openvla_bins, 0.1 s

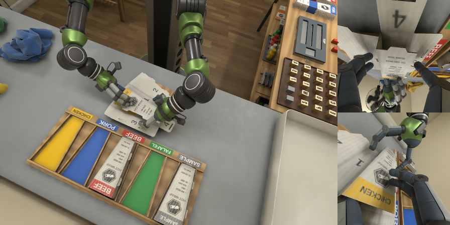R -145 -39 671, 73 69 3, -13 18 -98, 35, tips 0 -54 145, 12 -1 140, -12 -4 140. L -70 -3 685, -54 6 84, -51 76 -39, 90, tips 0 54 145, 12 -53 147, -12 -53 147. Base. Camera 676, 7 -44 -89

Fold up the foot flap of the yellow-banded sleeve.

128 128 128 128 128 128 84 128 128 128 128 128 128 128 128 128 128 128 128 128 128 128 182 128 128 128 128 128 128 128 128 128 128 128 128
